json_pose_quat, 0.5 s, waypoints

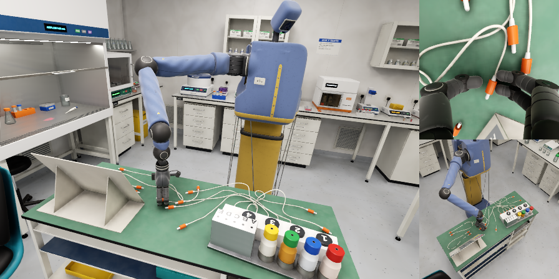R 758 -392 2, 0 1 -100, 89 46 0, 24, tips 0 -24 158, 15 23 160, -15 23 160. Base. Camera 1572 50 718, -89 -25 -38, -29 95 6
{"arm": {"position": [0.758, -0.392, 0.002], "rotation": [0.004, -0.521, -0.854, -0.004], "gripper": 0.024, "thumb": [0.000, -0.024, 0.158], "index": [0.015, 0.023, 0.160], "middle": [-0.015, 0.023, 0.160]}, "base": [0.000, 0.000, 0.000]}

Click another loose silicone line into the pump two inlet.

{"arm": {"position": [0.759, -0.391, 0.000], "rotation": [0.005, -0.585, -0.811, -0.004], "gripper": 0.014, "thumb": [0.000, -0.019, 0.158], "index": [0.015, 0.016, 0.160], "middle": [-0.015, 0.017, 0.160]}, "base": [0.000, -0.001, 0.000]}
